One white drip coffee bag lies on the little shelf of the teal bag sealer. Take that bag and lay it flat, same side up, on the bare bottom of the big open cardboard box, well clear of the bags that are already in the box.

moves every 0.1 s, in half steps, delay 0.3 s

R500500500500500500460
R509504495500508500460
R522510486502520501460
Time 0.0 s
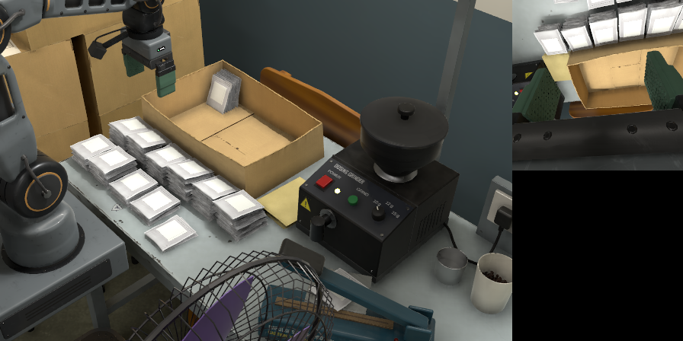C539 R446680538499600499431500573094e393614474

R541518472502538501500
R557524462500552500460
R569530454500564500460
R578534449502570501460
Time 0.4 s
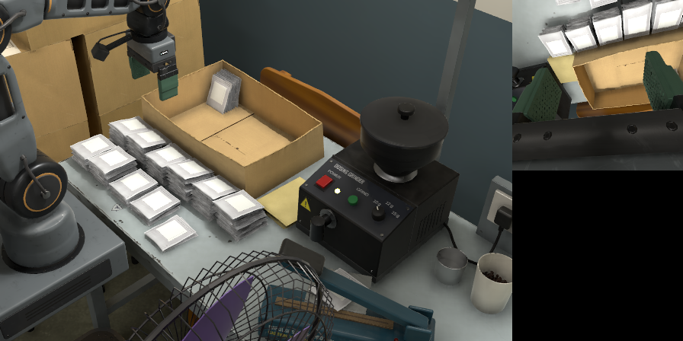C539 R451682535499600500442499582083e394614476

R579536446502574501467
R582536445501574498500
R582536445499574497500
R582536445501574498500
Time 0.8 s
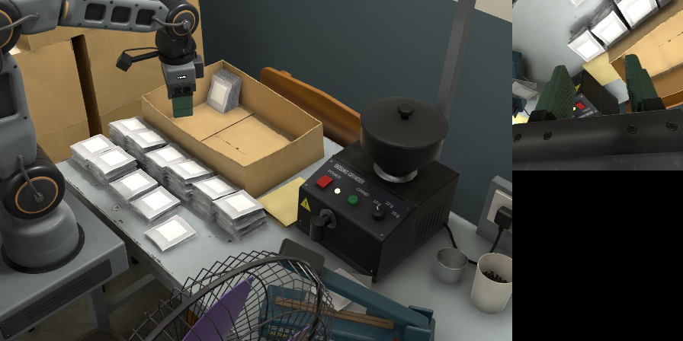C539 R464688527498600501481498598051e397614479

R585536444501576498500
R583538443501574498500
R582538445501574498500
R583538443501574498500
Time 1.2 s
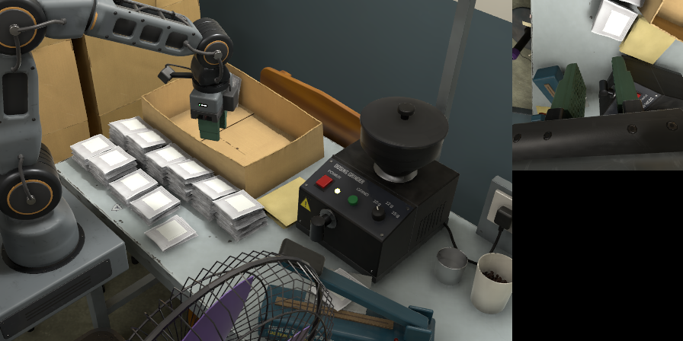C539 R481695515500600502534498594032e407614483

R583540443499574497500
R580542444499574497500
R578542443499574497500
R577544440501576498500
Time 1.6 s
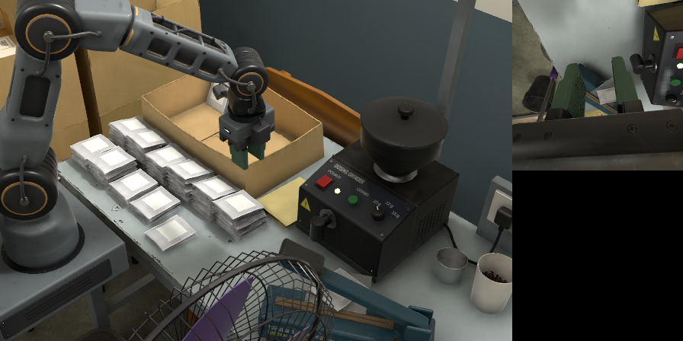C539 R500704502501600502582498558032e424619484

R576546442501574498500
R574546443499574497500
R570550442499574497500
R566552442499574497500
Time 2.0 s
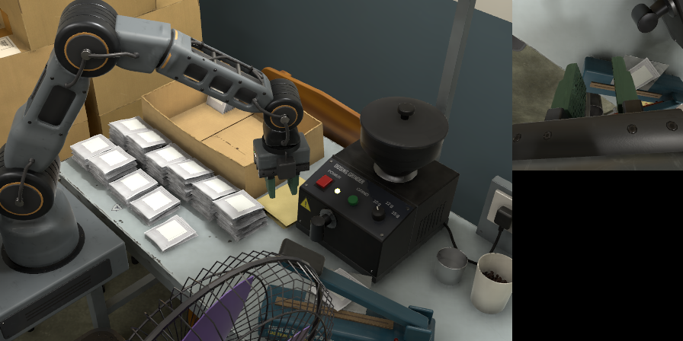C539 R516714490503600501600497508032e439626482

R558556445499572497500
R547556449499568497500
R530552457499556497500
R517544468499542497500
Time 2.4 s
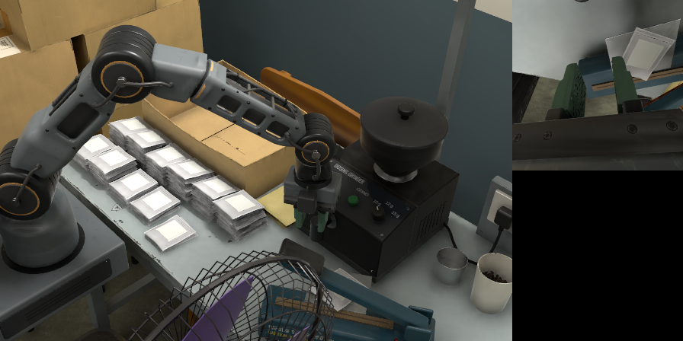C539 R529724479503600498590497456032e452636478

R506528483498526499500
hold
R501502498
R500500500
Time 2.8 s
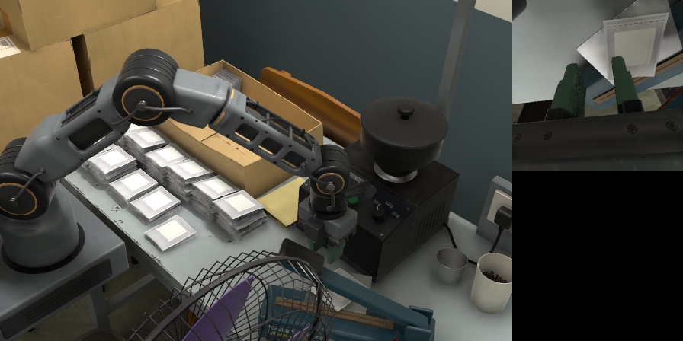C539 R534733472503600497572496431032e457642476

hold
R502508496501500498500
R503524488501502498500
R505540480500504500500
R504546477
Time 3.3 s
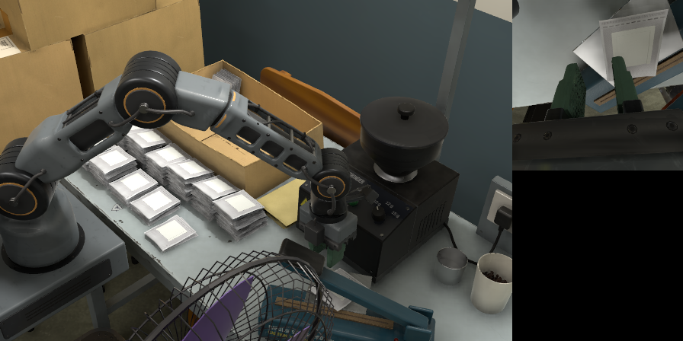C539 R534734471503600496571495430032e458643476

R501542483500502500500
R499532488
R499522493
R498516495
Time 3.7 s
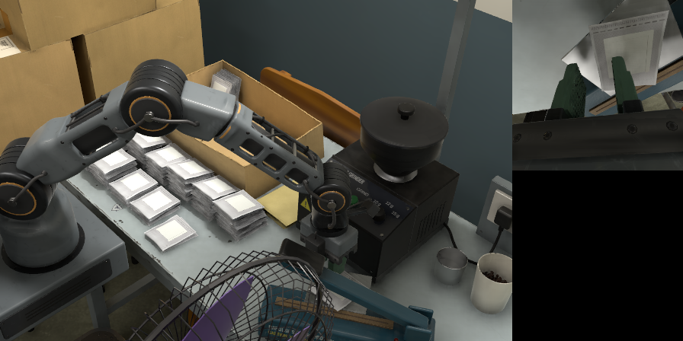C539 R534741468503600496570495428032e461646474

R499510497
R499506497
hold
R499506497500500500468
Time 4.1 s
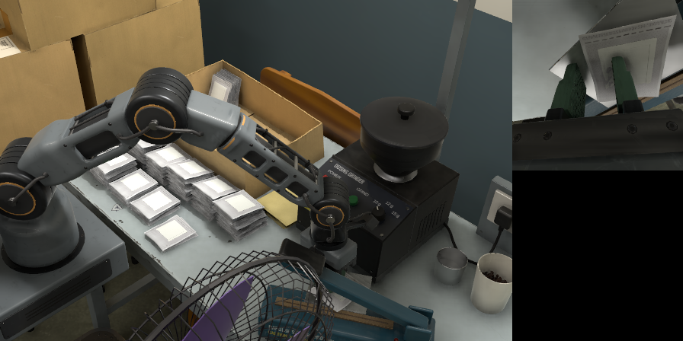C539 R534746466504600497569495428032e462649473

hold
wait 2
R499506497
hold
hold
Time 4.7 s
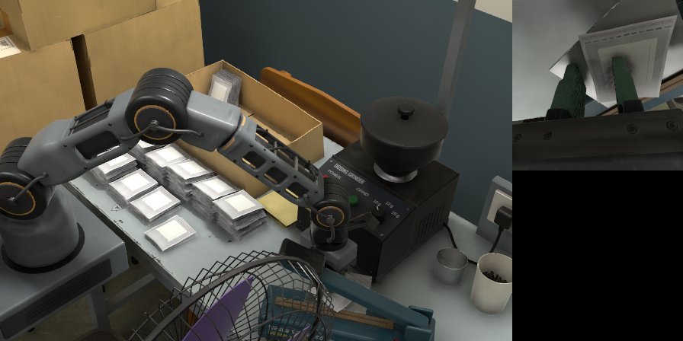C539 R534746466503600497569496428030e462649473

hold
hold
R498506504
hold
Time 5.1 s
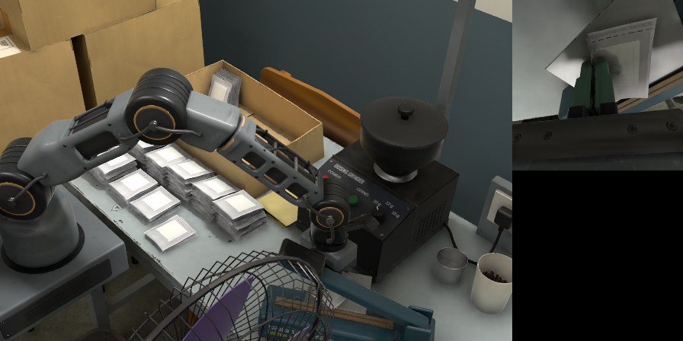C539 R534746465504600496569495428002e462649472

hold
hold
hold
hold
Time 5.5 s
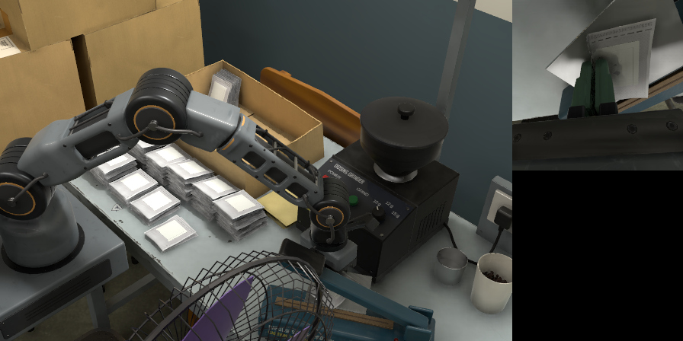C539 R534746466504600496569495428002e462649473

R499492506502500501507
R501476513
R503450519
R500432524
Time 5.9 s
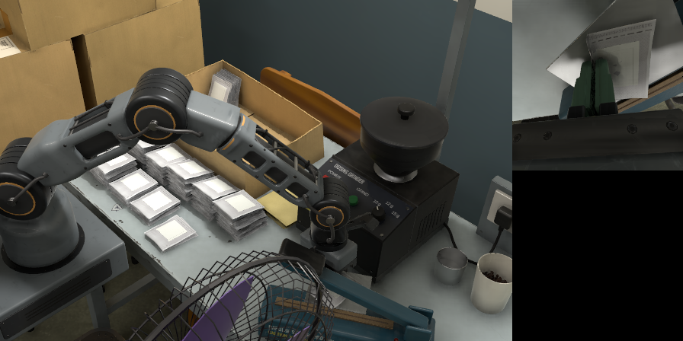C539 R534746466504600496569495428002e462649473

R493416534
R483410547
R468418562499496502500
R456432573499490502500
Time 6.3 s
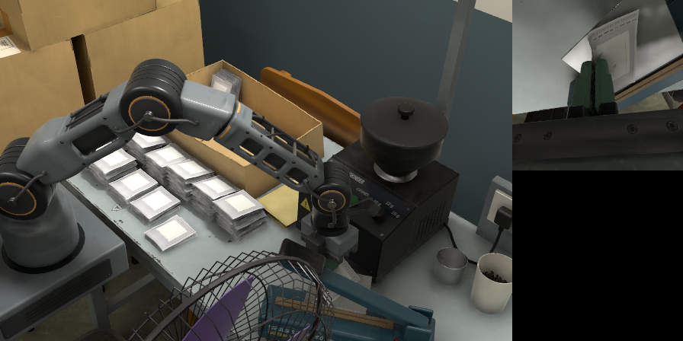C539 R535737469504600497569495428002e459644474

R447450584500484500500
R443466588500480500500
R442478595500478500500
R445484598501476503500
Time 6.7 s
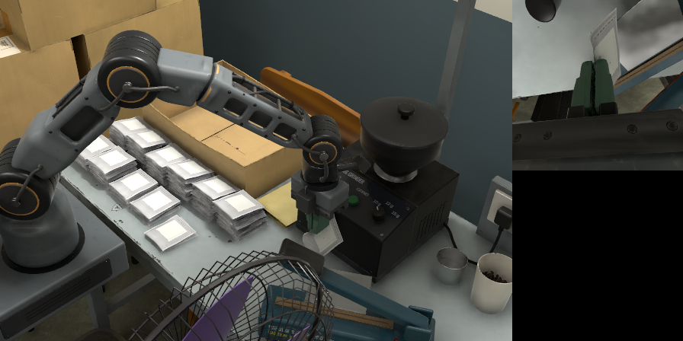C539 R529720481503600497572495430002e450634480

R448488602501474503500
R451490603500472500500
R459494606500472500500
R467494608502470501500
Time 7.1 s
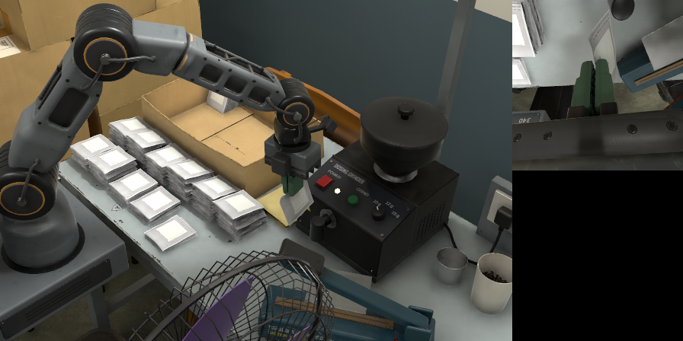C539 R515714503504600497583495444002e438626488

R474498611502470501500
R480498612500470500500
R487498612500470500500
R493500613502470501500
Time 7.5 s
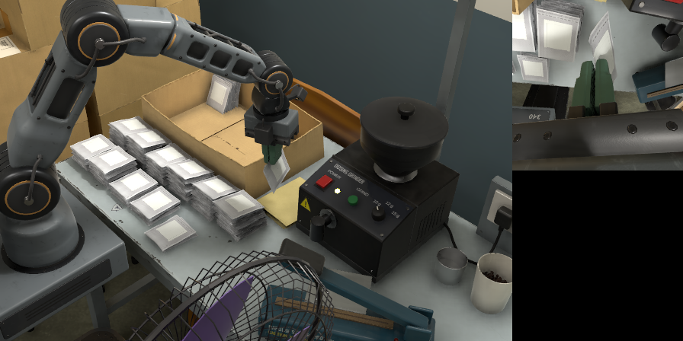C539 R508713522504600498591495460002e435625494

R498500611502472501500
R502500613500472500500
R508504613501474498500
R512514611503476499500
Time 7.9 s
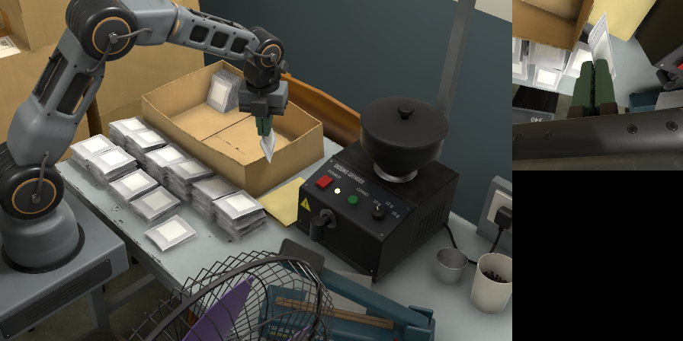C539 R504712545505600499598495480002e437629503

R513542593502482501500
R513570574500486500500
R508594550500492500500
R500606529503496499500
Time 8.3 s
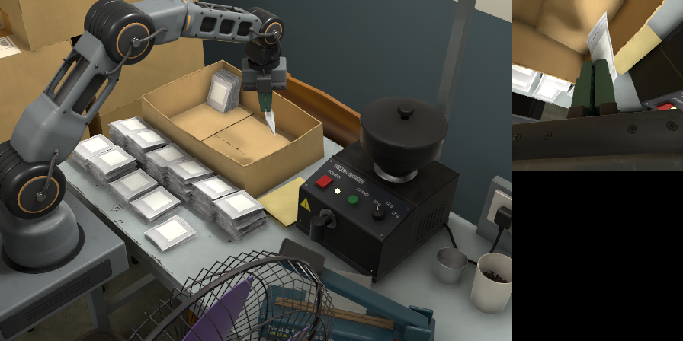C539 R505713569505600500600495499002e442639516

R490612513503498499500
R478610505
R462600502
R450590499
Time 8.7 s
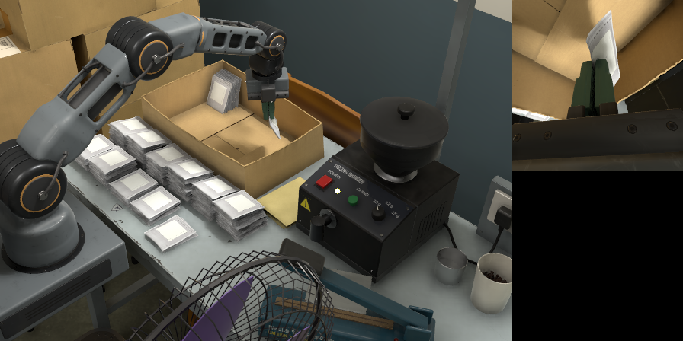C539 R506731581504600500600496506002e447653525

R446568498
R448548499
R457528498
R463520499
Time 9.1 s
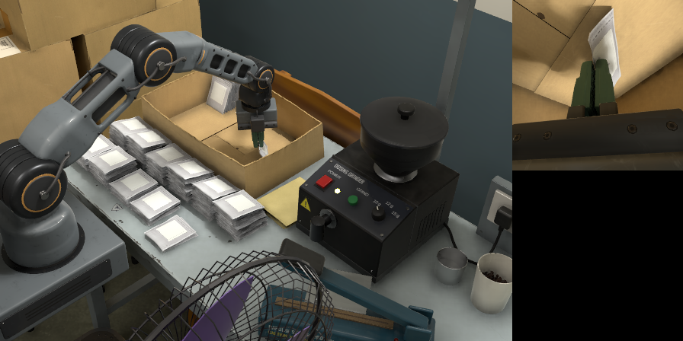C539 R498754581505600500600495507002e446658529

R473514497
R479512497
R489506500
R496502500
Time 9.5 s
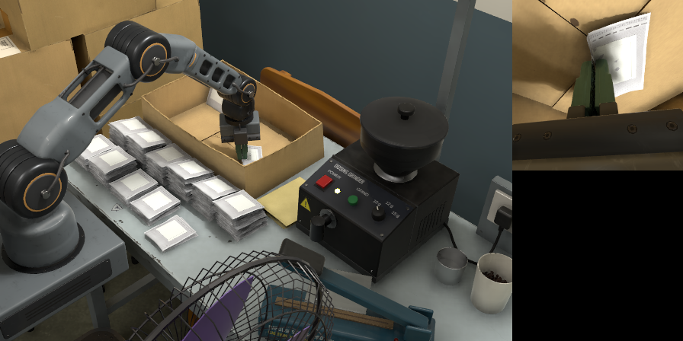C539 R490760581505600501600495507002e444656531

hold
hold
R500500500500500500526
hold
